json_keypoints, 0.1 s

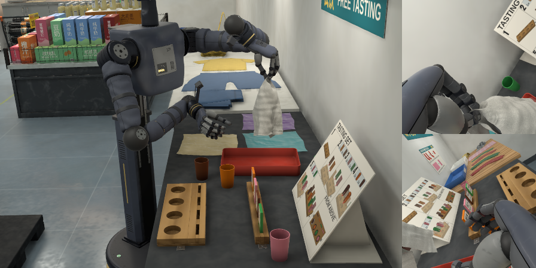R 455 -38 180, 91 29 -30, 32 -95 2, 57, tips 15 11 124, 21 82 125, 4 83 126, -12 83 122, -28 85 109. L 594 54 373, 5 21 -98, -96 -27 -11, 0, tips 17 -35 124, 21 -48 125, 4 -48 125, -13 -47 122, -28 -49 109. Base. Camera 1505 -1403 785, -61 71 -35, 77 64 -4
{"right": {"points": [346.2, -73.3, 215.9, 442.9, -1.5, 178.8, 467.1, -74.3, 180.5], "thumb": [15.3, 10.9, 124.4], "index": [21.2, 82.4, 125.5], "middle": [3.9, 82.8, 125.6], "ring": [-12.4, 83.4, 121.8], "little": [-27.6, 85.4, 109.4]}, "left": {"points": [587.6, 28.6, 490.2, 584.4, 51.2, 372.0, 603.6, 56.6, 374.2], "thumb": [16.7, -34.7, 123.7], "index": [20.9, -48.1, 124.8], "middle": [4.3, -47.9, 125.4], "ring": [-12.8, -47.0, 121.9], "little": [-27.7, -48.7, 109.5]}, "base": [0.0, 0.0, 0.000]}

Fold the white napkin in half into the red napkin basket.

{"right": {"points": [341.4, -73.4, 213.2, 441.8, -4.6, 180.2, 463.4, -78.4, 181.9], "thumb": [15.4, 10.5, 124.4], "index": [21.3, 82.7, 125.5], "middle": [3.9, 83.3, 125.6], "ring": [-12.4, 83.0, 121.8], "little": [-27.2, 85.2, 108.7]}, "left": {"points": [590.9, 28.4, 496.0, 585.8, 44.5, 376.8, 604.3, 51.9, 378.7], "thumb": [16.9, -49.4, 118.7], "index": [19.3, -38.1, 120.2], "middle": [4.3, -43.1, 123.1], "ring": [-12.8, -46.9, 121.9]}, "base": [0.3, 0.0, 0.000]}
